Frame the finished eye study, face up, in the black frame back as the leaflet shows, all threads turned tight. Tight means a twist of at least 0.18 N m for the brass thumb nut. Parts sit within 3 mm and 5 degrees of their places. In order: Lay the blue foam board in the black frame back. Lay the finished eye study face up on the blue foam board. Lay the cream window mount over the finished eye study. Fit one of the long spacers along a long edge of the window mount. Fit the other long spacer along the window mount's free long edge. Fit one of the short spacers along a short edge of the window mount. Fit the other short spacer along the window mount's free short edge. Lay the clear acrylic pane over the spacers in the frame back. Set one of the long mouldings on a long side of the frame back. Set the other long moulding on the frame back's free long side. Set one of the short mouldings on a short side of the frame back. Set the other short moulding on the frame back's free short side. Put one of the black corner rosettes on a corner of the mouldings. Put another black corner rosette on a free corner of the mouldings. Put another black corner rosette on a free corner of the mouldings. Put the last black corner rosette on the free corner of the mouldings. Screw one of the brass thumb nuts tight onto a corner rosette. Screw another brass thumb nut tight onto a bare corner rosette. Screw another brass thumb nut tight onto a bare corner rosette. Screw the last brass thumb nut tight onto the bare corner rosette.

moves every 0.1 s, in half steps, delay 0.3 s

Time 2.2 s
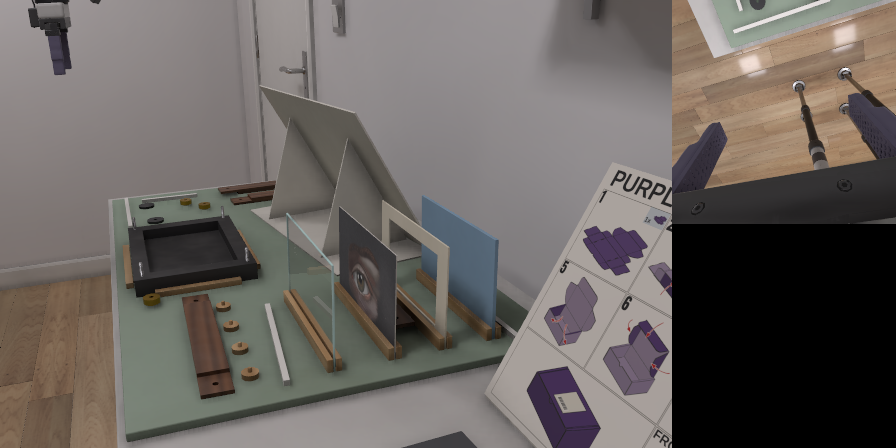C518 R360532607500600500525500403110e276501616

hold
R500494500
R500482500e500482500
R500464500e500464500
R500450500e500452500
R500446500e502452500
R500450500e502454500
R500458500e500456500
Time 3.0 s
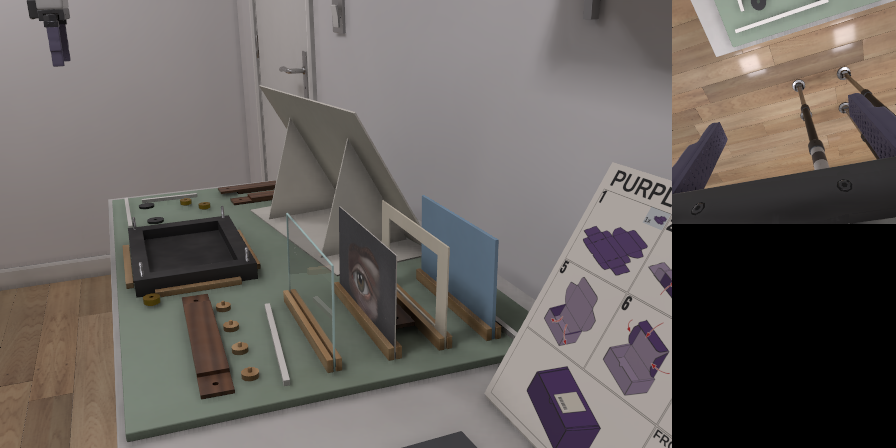C518 R360527607500600500525500403110e276497616

R500468500e498460500
Re498476502
hold
hold
hold
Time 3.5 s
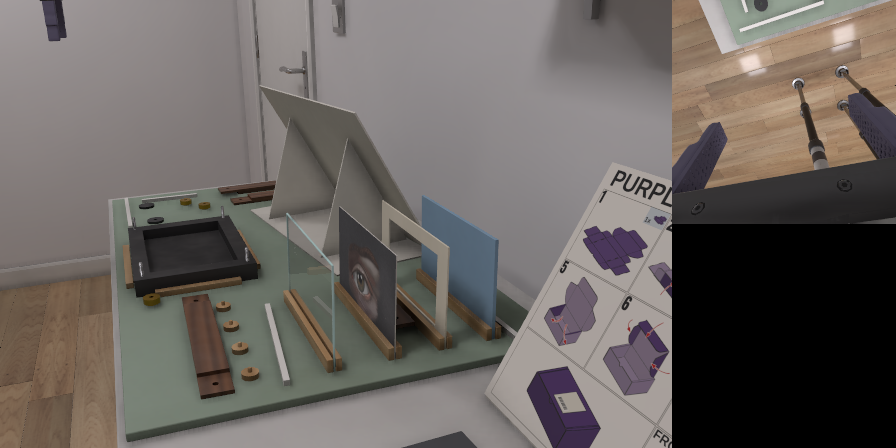C518 R360515607500600500525500403110e276486616

hold
hold
Re507514509
Re513528518
hold
hold
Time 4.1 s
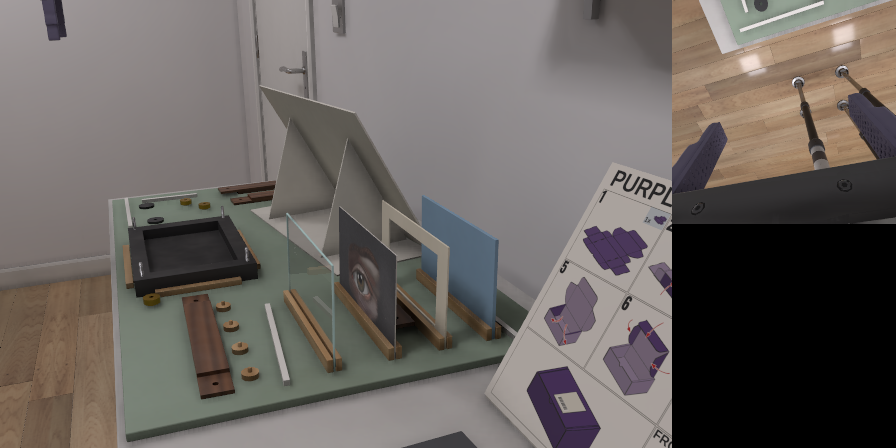C518 R360516607500600500525500403110e276485616

hold
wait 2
B501499500
B503496501
B508490501
B514483502
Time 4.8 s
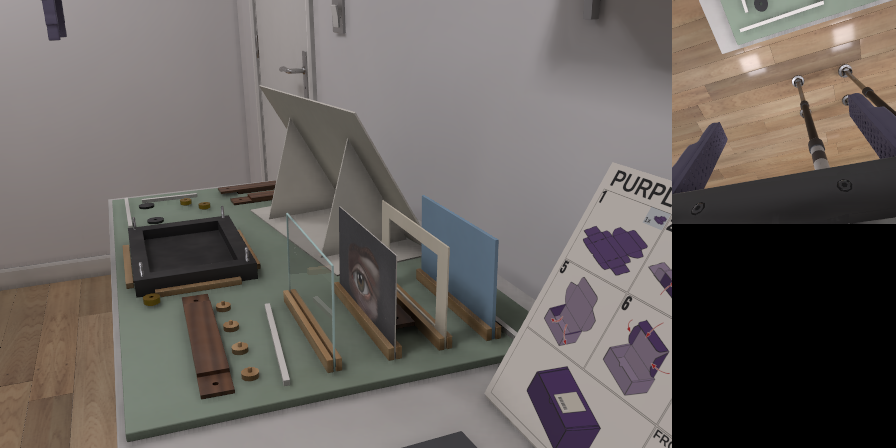C518 R360516607500600500525500403110e278488618

B520476503
B524470504
B528465504
B531461504
B533459505
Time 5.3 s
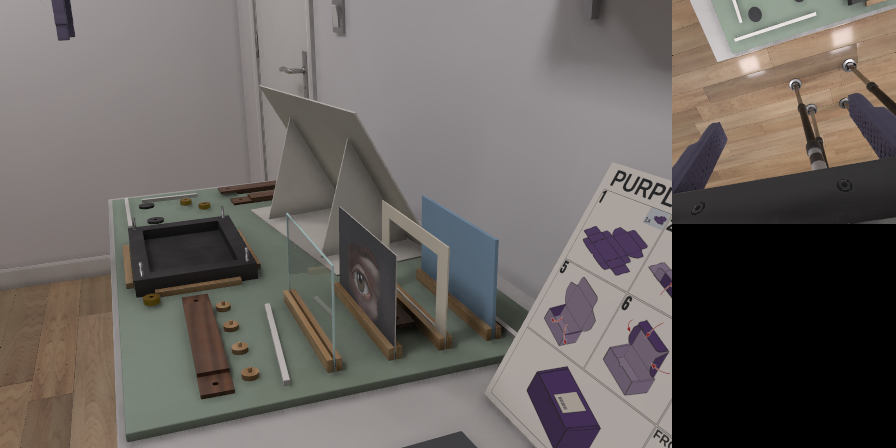C518 R368516602500600500526500403110e283488614

B534457505
B535457505
B534458505
B533460505
B530463504
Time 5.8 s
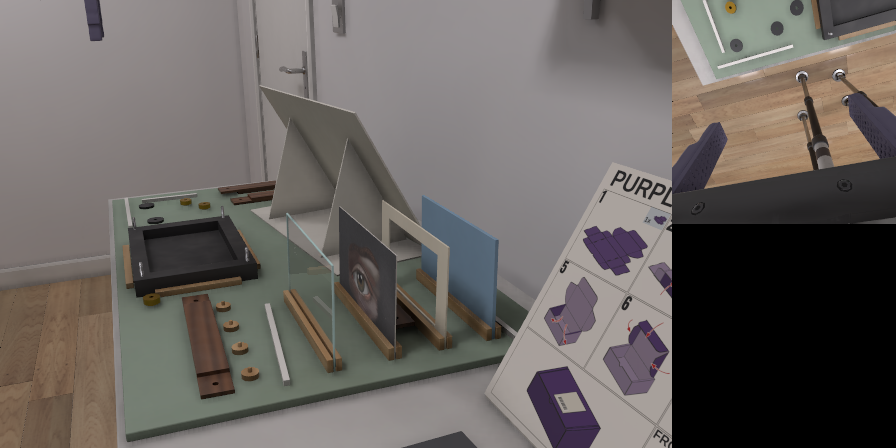C518 R388516588500600500527500404110e302488599

B527467504
B522471503
B518477503
B513484502
B508491501
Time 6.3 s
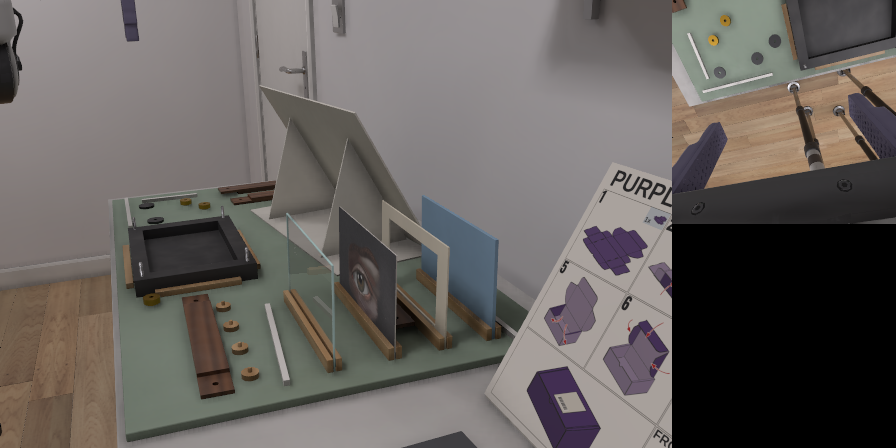C518 R407516575500600500529500404110e322488584

hold
hold
hold
hold
hold
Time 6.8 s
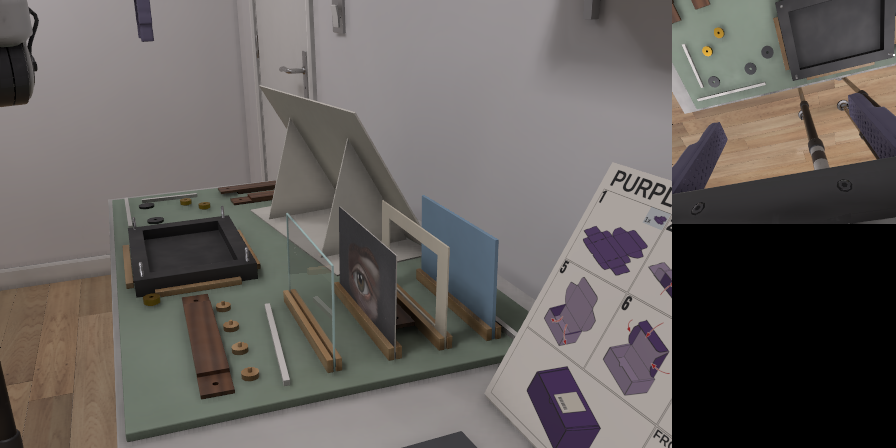C518 R413516571500600500529500404110e330488579

hold
hold
R510504491500496500500
R526510480500490500460
R547520461500482500460
R566526448500474500460e562474519
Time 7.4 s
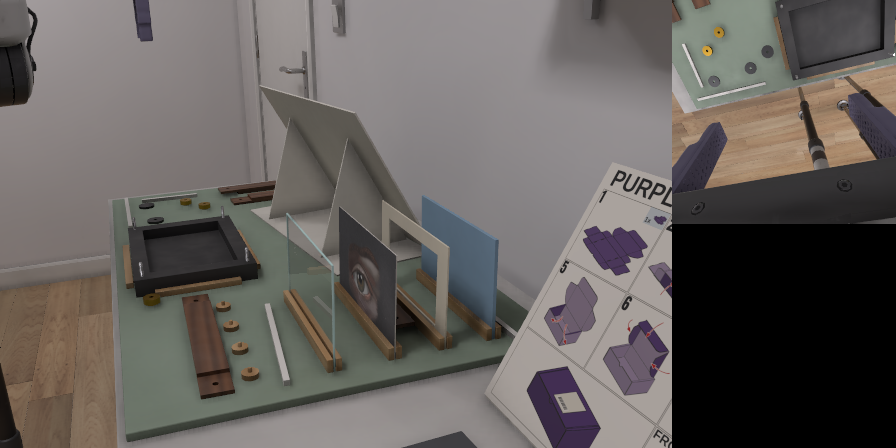C518 R413516571500600500529500404110e329488579

R577532438500470500500e586484531
R584534433500468500460e603500540
R585534431500468498460e608496531
R585534431500466498460e613502525
R585534431498466498460e613498515
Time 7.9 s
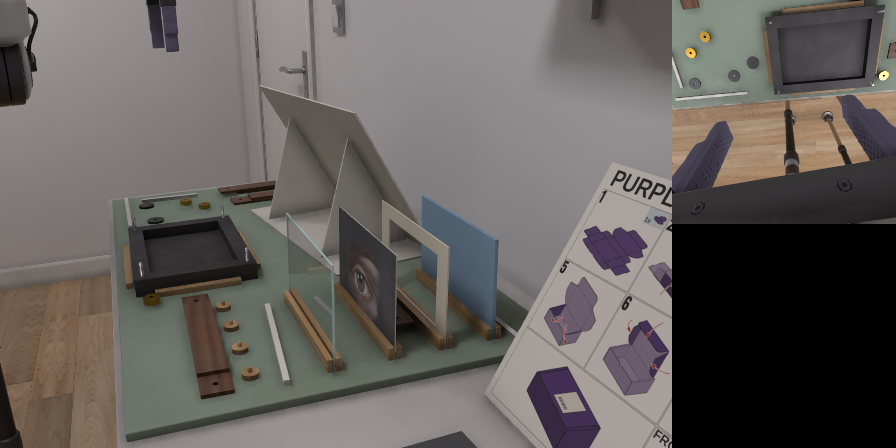C518 R426521561499600500545501411091e342483583

R587534432498466500500e619508514
R584532433500468500500e627518507
R584534433500468498500e626522499
R584534433500466498500e616512487
R584534433500466498500e615518481
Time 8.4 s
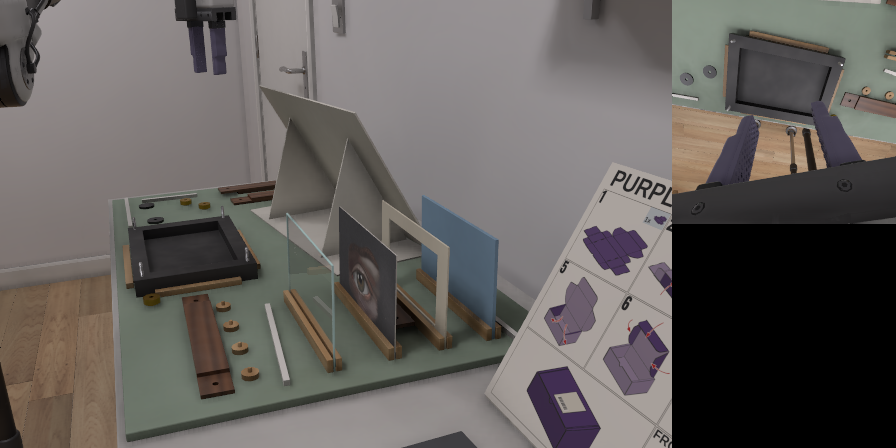C518 R447530543499600500569500428041e372483589

R585534431498466498500e612520472
R587534432498468498500
R586532434500468500500
R586532434500466498500
R584532433500466498500e596530449
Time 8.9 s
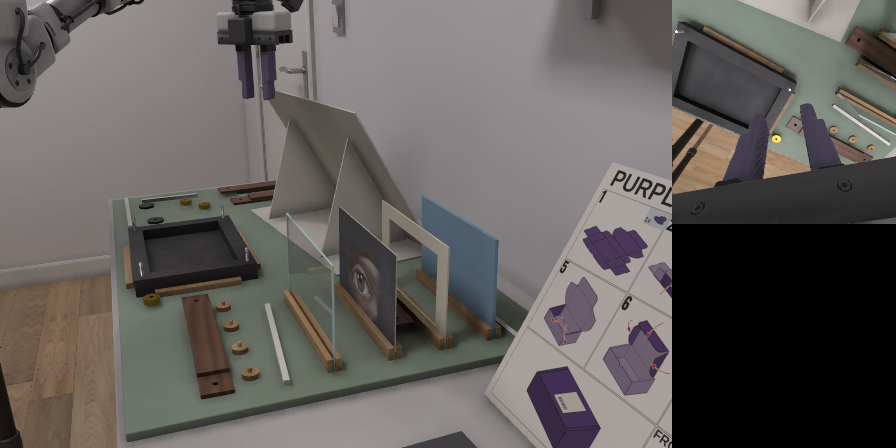C518 R469539526499600500587501451030e403488585

R584534433498466498500e594542447
R586536434498466500500
R586534436500466498500
R586532434500468498500
R586532434500468498500
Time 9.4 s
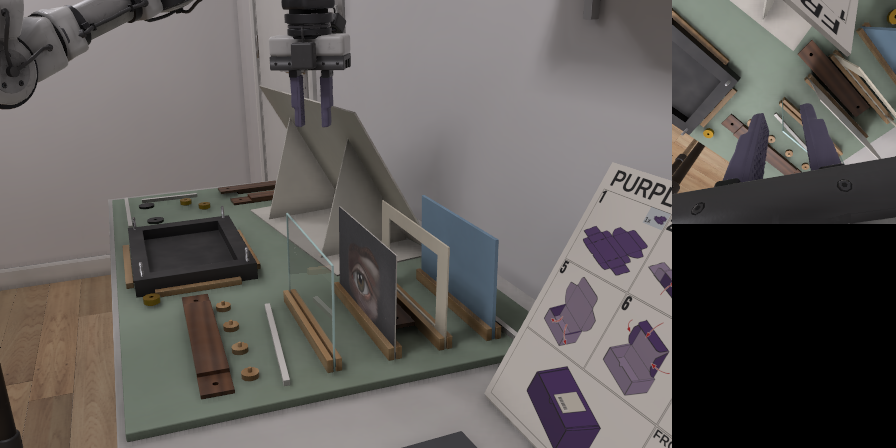C518 R491547508499600500598501478030e428492572

R586532436498466498500
R586532436498466498500
R584530437498468498500
R577530442500472498500
R560522459500478498500
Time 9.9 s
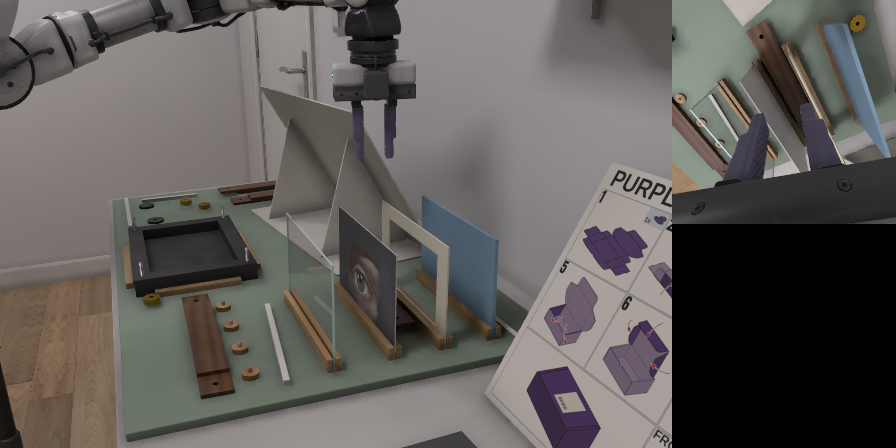C518 R513556491499600500600501507030e447497552

R539514474500486498500
R520504491498492498500
R507500497
hold
hold
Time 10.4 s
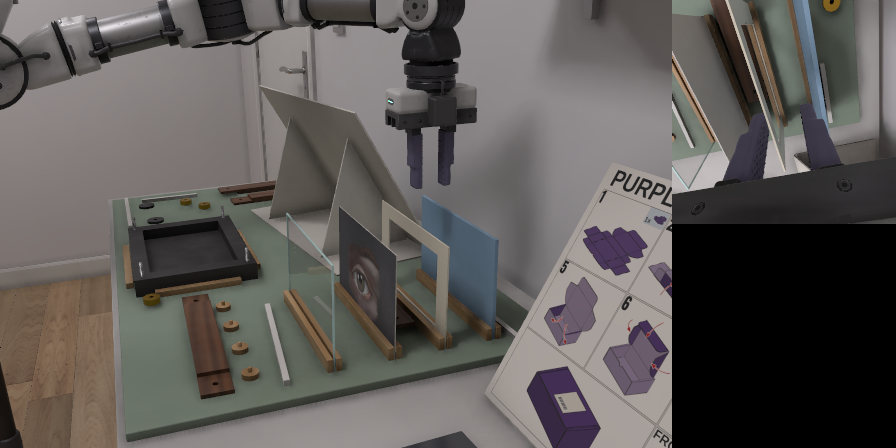C518 R529563478499600501596500529030e457503532

R511508506
R525520510
R536534516
R540542517502502500500
R530544513
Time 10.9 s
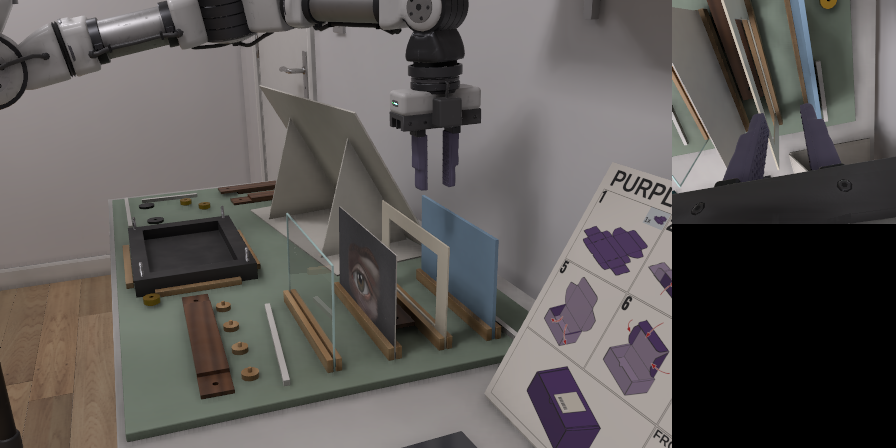C518 R531563478500600500595500530030e458503531

R515542505
R504538503
R500532502
R500518502
R502506500
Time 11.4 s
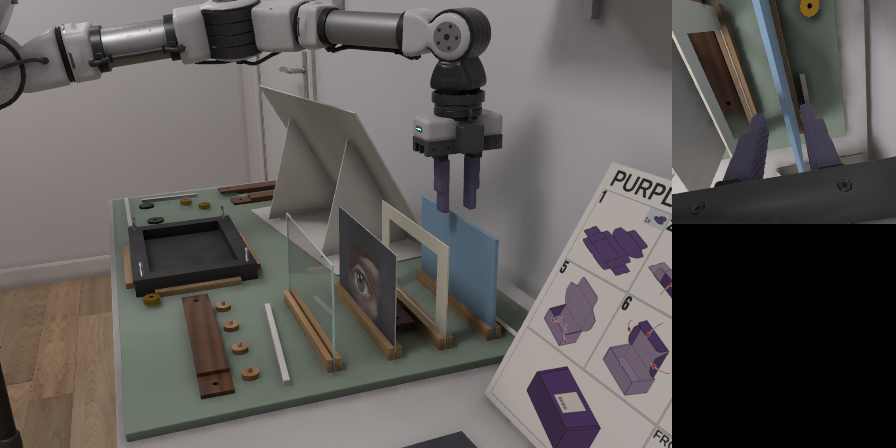C518 R538573481500600501596500529030e460510525

hold
R500500500500500500470
hold
hold
hold
hold
